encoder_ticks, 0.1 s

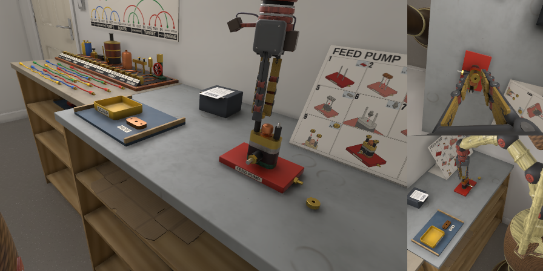R joints -6 26 25 77 0 52 59, 681 68 1006, 0 -1 -100, 80 60 -1, 32. Torso joints 267. Camera 312 -327 1194, 45 77 -45, 88 -48 6
1980,2339,2338,2922,2045,2640,2724,32,267

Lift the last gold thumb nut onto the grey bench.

1980,2341,2338,2920,2044,2640,2689,12,267
